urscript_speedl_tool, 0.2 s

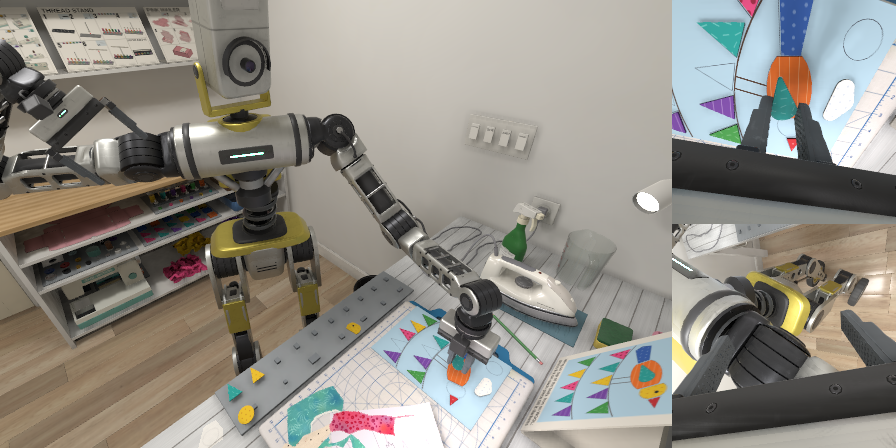R -431 225 605, 50 83 24, -54 52 -67, 110. L 268 671 445, -1 100 0, 70 1 -71, 24. Base. Camera 1489, -1 54 84, 100 2 0

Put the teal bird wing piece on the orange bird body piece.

speedl(in_tool([0.000, 0.000, 0.000, 0.00, 0.00, 0.00]), a=5) # right
rq_move(0) # right
speedl(in_tool([0.005, 0.028, 0.030, 0.00, 0.00, -0.17]), a=5) # left
rq_move(221) # left
set_base([0.000, 0.000, 0.00])
